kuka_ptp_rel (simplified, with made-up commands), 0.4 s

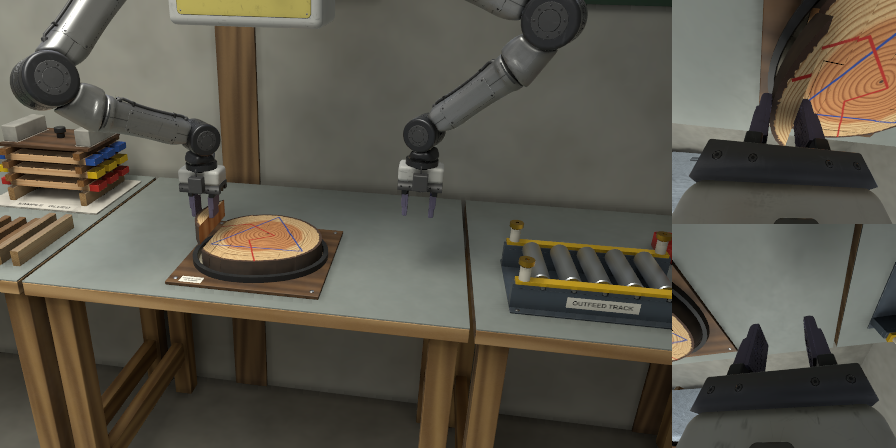R joints -53 66 -35 124 0 -48 71, -6 -355 953, 0 1 -100, -1 -100 -1, 46. L joints -50 20 -37 118 -17 -68 44, -17 132 917, 0 0 -100, -1 -100 0, 30. Torso joints 630. Base. Camera -1248 -352 1454, 91 13 -40, 15 -99 2

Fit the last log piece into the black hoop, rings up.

R: PTP_REL {A1 0.00, A2 -0.03, A3 -0.02, A4 -0.08, A5 -0.02, A6 0.05, A7 -0.01}
L: PTP_REL {A1 2.65, A2 -0.74, A3 -0.65, A4 -6.17, A5 0.41, A6 3.52, A7 1.33}
L: GRIP(21.7)
